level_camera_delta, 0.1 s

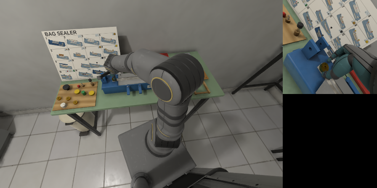R -169 507 452, 0 100 0, -38 0 93, 20, tips 7 15 104, 12 59 106, 6 36 62. Base. Head -25 57. Camera 1374, 0 84 54, 100 0 0

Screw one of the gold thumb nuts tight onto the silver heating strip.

R481500494500500500496t507505500i500499500m500500500 B500500500
